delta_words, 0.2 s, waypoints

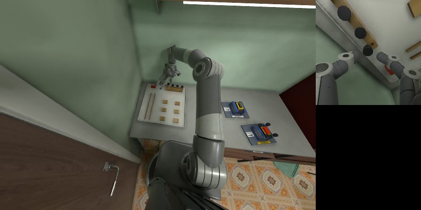R 103 719 715, -3 100 -3, -76 -4 -64, 32, tips 0 -29 176, 30 125 157, 0 27 178, -30 123 159. Base. Camera 835, 0 85 53, 100 0 0

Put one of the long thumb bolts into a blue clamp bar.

R down 16 ccw 9 open 1t500499500i500500501m500500500r500502498 B500500500
